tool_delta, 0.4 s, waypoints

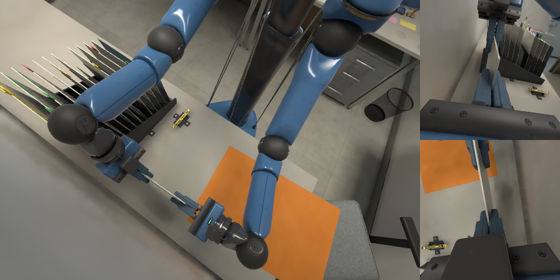R -119 529 101, 43 87 -25, -54 3 -84, 6. L -29 537 43, -82 19 53, 54 -3 84, 6. Base. Camera 760, 10 92 37, 99 -11 0

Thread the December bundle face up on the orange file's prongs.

R500500500500500500494 L500500499500500500515 B500500500
